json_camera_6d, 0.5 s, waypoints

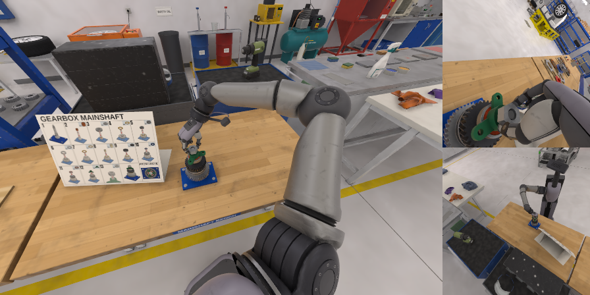R -104 5 533, 1 67 74, -81 44 -39, 14, tips 13 20 104, 15 57 106, 6 37 53, -8 35 48. Base. Head -35 48. Camera 584, 0 -67 -74
{"arm": {"position": [-0.104, 0.005, 0.533], "rotation": [0.589, 0.598, -0.544, -0.808, 0.442, -0.389], "gripper": 0.014, "thumb": [0.013, 0.020, 0.104], "index": [0.015, 0.057, 0.106], "middle": [0.006, 0.037, 0.053], "ring": [-0.008, 0.035, 0.048]}, "base": [0.000, 0.000, 0.000], "head": [-0.613, 0.837]}

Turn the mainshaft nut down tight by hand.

{"arm": {"position": [-0.104, 0.006, 0.533], "rotation": [-0.473, 0.654, -0.590, -0.881, -0.350, 0.319], "gripper": 0.000, "thumb": [0.017, 0.039, 0.098], "index": [0.016, 0.036, 0.098], "middle": [0.006, 0.037, 0.053], "ring": [-0.008, 0.035, 0.047]}, "base": [0.000, 0.000, 0.000], "head": [-0.610, 0.836]}
